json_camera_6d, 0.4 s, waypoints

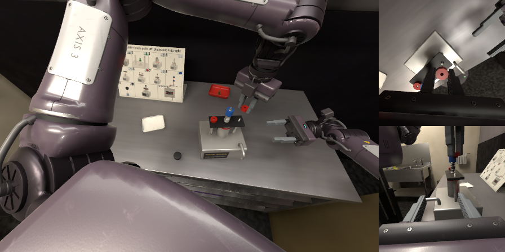R 314 20 513, -100 4 1, -3 -81 59, 64. L 194 -65 469, 1 59 81, 67 59 -44, 24. Base. Camera 609, 0 -59 -81
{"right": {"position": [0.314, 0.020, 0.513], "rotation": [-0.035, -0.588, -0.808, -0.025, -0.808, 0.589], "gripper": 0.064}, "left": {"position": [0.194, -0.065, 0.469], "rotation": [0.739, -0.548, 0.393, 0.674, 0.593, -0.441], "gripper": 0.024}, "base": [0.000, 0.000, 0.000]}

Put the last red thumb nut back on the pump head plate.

{"right": {"position": [0.313, 0.019, 0.514], "rotation": [-0.040, -0.593, -0.804, -0.025, -0.804, 0.594], "gripper": 0.064}, "left": {"position": [0.194, -0.057, 0.478], "rotation": [0.757, -0.529, 0.384, 0.654, 0.608, -0.450], "gripper": 0.016}, "base": [0.000, 0.000, 0.000]}
